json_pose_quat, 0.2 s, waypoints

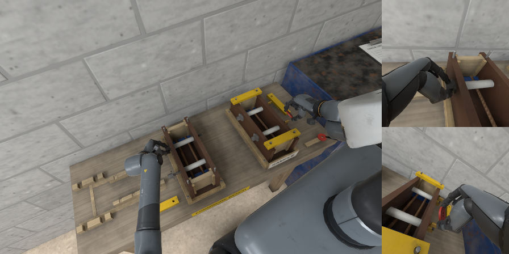R 395 -429 169, 27 7 -96, 94 -24 24, 21, tips 16 17 124, 25 64 125, 6 45 64, -13 42 57. L 604 105 86, -9 -63 -77, -99 -2 13, 7, tips 16 -28 123, 24 -57 125, 6 -45 64, -14 -43 56. Base. Camera 99 185 931, 52 -23 -82, -53 -84 -10
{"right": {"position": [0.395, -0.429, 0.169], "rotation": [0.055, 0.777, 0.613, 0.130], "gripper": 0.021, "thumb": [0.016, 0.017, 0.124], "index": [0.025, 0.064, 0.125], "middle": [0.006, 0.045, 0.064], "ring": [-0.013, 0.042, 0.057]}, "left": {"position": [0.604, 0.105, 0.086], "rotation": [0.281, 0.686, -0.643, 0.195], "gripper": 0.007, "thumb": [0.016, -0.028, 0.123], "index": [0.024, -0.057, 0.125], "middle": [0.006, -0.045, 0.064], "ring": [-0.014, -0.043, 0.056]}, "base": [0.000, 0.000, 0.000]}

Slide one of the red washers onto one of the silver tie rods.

{"right": {"position": [0.429, -0.397, 0.180], "rotation": [0.000, 0.769, 0.612, 0.184], "gripper": 0.006, "thumb": [0.019, 0.034, 0.121], "index": [0.024, 0.048, 0.120], "ring": [-0.013, 0.043, 0.057]}, "left": {"position": [0.604, 0.105, 0.085], "rotation": [0.281, 0.685, -0.644, 0.194], "gripper": 0.000, "thumb": [0.018, -0.044, 0.119], "index": [0.023, -0.041, 0.119], "ring": [-0.013, -0.042, 0.057]}}
